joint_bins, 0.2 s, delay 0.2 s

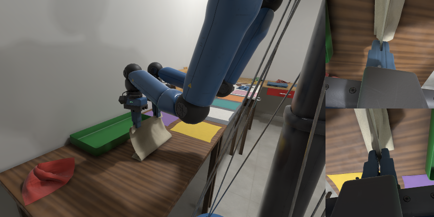R joints -22 12 94 2 -111 -67, 457 -55 146, -8 0 -100, 100 0 -8, 8. L joints -16 9 98 1 -112 -73, 455 103 145, -9 1 -100, -100 -1 9, 2. Torso joints 776. Base. Camera -2 626 456, 50 -80 -32, -84 -54 4

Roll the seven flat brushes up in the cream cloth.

130 139 106 128 134 125 20 131 138 106 130 135 125 1 128 128 128 128
